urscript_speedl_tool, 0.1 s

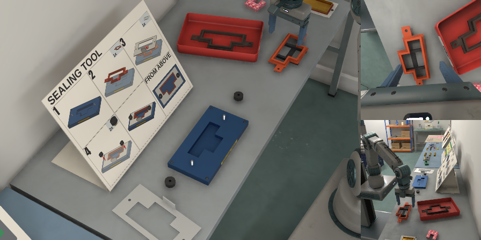R 280 1122 1279, 0 100 0, -79 0 61, 87. Base. Camera 1194, -2 76 65, 100 3 0

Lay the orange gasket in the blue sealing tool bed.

speedl(in_tool([-0.008, -0.024, -0.002, -0.02, 0.00, -0.14]), a=5)
rq_move(54)
set_base([0.000, 0.000, 0.00])
